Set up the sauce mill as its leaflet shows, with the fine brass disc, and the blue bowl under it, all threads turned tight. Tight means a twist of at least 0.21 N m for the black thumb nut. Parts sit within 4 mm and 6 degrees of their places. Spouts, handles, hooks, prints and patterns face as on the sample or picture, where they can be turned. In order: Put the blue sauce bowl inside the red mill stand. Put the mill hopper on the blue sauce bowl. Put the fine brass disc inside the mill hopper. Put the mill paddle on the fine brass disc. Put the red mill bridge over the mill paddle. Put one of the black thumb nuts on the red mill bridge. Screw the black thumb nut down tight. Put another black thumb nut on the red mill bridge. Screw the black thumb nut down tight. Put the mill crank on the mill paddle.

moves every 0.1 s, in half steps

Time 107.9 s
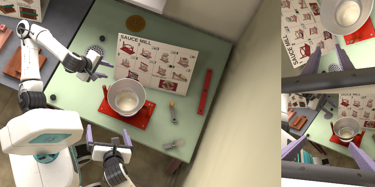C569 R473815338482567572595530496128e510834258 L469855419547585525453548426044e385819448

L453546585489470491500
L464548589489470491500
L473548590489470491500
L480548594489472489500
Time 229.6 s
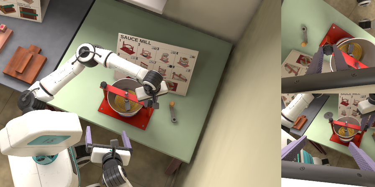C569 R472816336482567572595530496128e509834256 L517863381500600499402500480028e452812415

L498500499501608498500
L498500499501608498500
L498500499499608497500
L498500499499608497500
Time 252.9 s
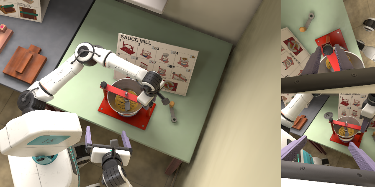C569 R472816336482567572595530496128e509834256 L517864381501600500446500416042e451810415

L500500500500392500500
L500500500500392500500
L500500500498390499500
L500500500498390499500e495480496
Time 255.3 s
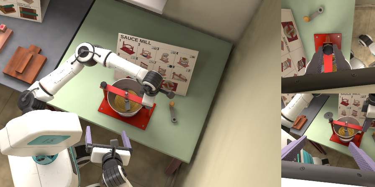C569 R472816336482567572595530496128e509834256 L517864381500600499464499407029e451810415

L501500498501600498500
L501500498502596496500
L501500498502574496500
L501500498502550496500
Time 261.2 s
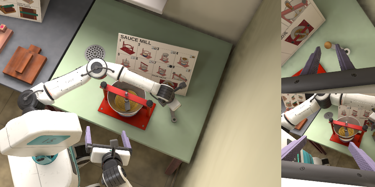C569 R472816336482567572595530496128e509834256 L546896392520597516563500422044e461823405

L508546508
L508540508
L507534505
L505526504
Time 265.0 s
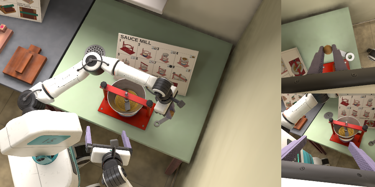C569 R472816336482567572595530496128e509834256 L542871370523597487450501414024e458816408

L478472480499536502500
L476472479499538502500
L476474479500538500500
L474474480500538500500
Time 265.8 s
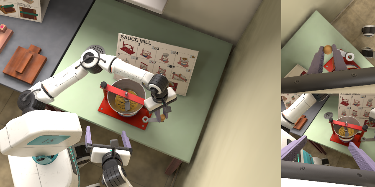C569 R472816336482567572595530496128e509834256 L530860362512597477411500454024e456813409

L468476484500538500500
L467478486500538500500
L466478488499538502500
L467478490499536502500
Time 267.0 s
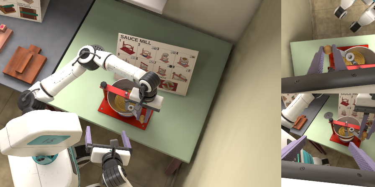C569 R472816336482567572595530496128e509834256 L507848358491596475407501538024e454810411

L461492510499538502500e488482508
L462494512500536500500e485480511
L464496518502536501500e483482510
L467500523502538501500e483482510
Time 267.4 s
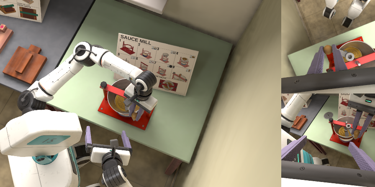C569 R472816336482567572595530496128e509834256 L499847361484597479422500562024e450806414

L469502526500538500500e481484514
L474506526499536502500e485486511
L480506522499528502500e489488506
L487504516500520500500e491492505
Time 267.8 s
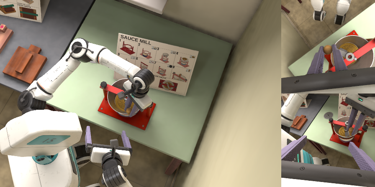C569 R472816336482567572595530496128e509834256 L494849366479596483439501579024e447803416

Le495496502
L497498503502502501500
hold
hold
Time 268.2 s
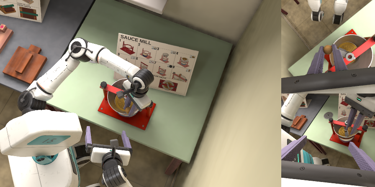C569 R472816336482567572595530496128e509834256 L493849367479596484441500580024e446802416

L500504515500502500500
L498510530
L497514533
L495516526
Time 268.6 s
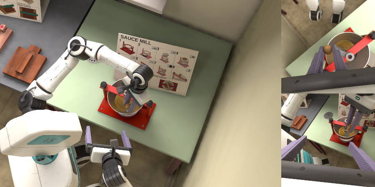C569 R472816336482567572595530496128e509834256 L493851372479596484441500581024e445804419

L498514514502502501500
L500512504
L500508500
hold
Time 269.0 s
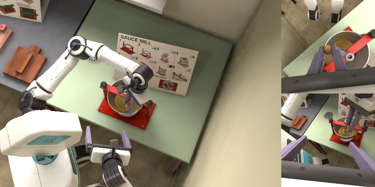C569 R472816336482567572595530496128e509834256 L493853373478596485442499582024e444805420

hold
hold
L500508500
L500518500
L500524500498498499500
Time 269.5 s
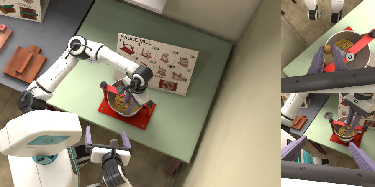C569 R472816336482567572595530496128e509834256 L493855373478596485442500582024e444806421

L500522500
L500512500
hold
hold
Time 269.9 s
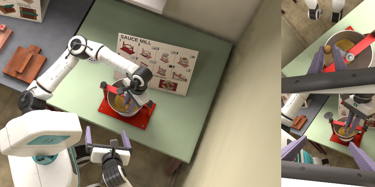C569 R472816336482567572595530496128e509834256 L493858373479596484441500581024e444808422

hold
L500500500500500500520
hold
hold
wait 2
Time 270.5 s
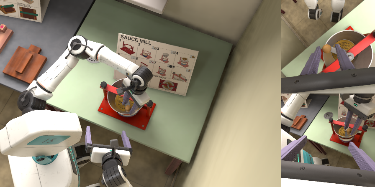C569 R472816336482567572595530496128e509834256 L493858373479596484441500581044e444808422

hold
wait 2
L504484502
L507468505
L507460505e502476486
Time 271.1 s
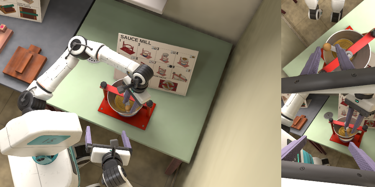C569 R472816336482567572595530496128e509834256 L494854374479596484441500581044e444807421

L504458506e496466483
L494456504e488462488
L480456500e482468497
L466448499e470460498
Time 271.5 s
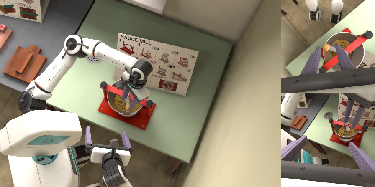C569 R472816336482567572595530496128e509834256 L491844374479596484441500581044e442799419

L460442498e466458499
L466450499e474470500
L477468499
L489484500
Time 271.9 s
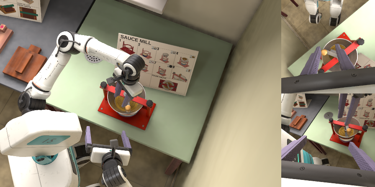C569 R472816336482567572595530496128e509834256 L485835374479597484441500581044e436793419

hold
hold
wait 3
L500502500
hold
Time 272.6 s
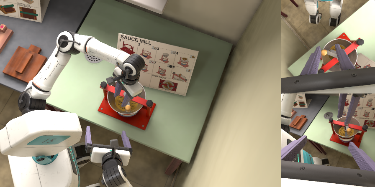C569 R472816336482567572595530496128e509834256 L485835374479596484441500581044e436793419

hold
hold
hold
hold
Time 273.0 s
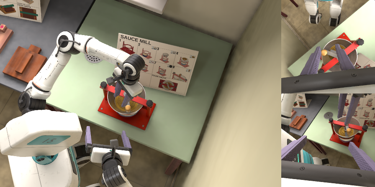C569 R472816336482567572595530496128e509834256 L485835374479596484441500581044e436793419

hold
hold
hold
hold
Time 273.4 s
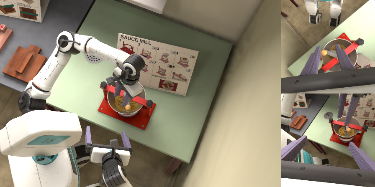C569 R472816336482567572595530496128e509834256 L485835374479596484441500581044e436793419

done
